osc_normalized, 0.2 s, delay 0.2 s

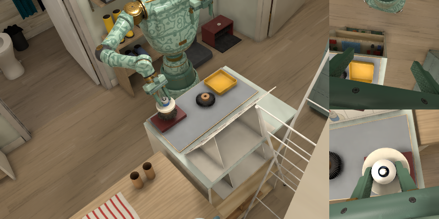R 586 -387 1055, 50 9 -86, 17 -98 0, 43. L 310 48 1187, 0 0 -100, 0 100 0, 110. Base. Camera 1481 -746 2113, -61 24 -76, 52 84 -15

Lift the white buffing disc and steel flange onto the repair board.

[-0.003, 0.001, 0.188, 0.000, 0.000, 0.000, 0.42, 0.000, 0.000, 0.000, 0.000, 0.000, 0.000, -1.00, 0.000, 0.000, 0.000]
